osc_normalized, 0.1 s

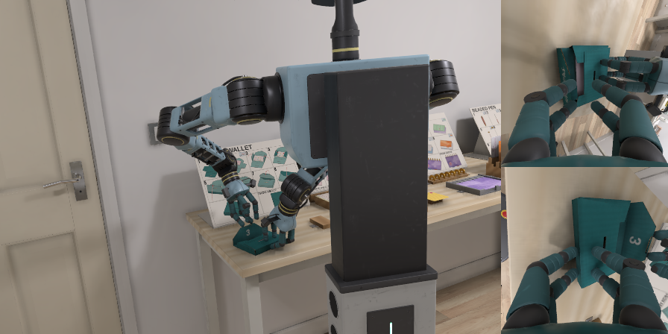R 314 157 824, 43 26 -86, 74 45 51, 18, tips 19 -16 131, 19 18 131, -19 18 131, -19 -17 131. L 391 224 876, -46 -28 -84, -72 -44 54, 20, tips 19 18 131, 19 -19 131, -19 -19 132, -19 18 131. Base. Camera -906 363 1350, 97 -12 -22, -14 -99 -8

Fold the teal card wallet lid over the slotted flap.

[0.000, 0.000, 0.000, 0.000, 0.000, 0.000, 0.69, 0.000, 0.000, 0.000, 0.000, 0.000, 0.000, 0.000, 0.000, 0.000, 0.000, 0.000, 0.000, 0.070, 0.043, -0.014, 0.008, -0.019, 0.001, 0.65, 0.000, 0.000, 0.000, 0.000, 0.000, 0.000, 0.000, 0.010, 0.000, 0.000, 0.000, 0.000, 0.000, 0.000, 0.000]
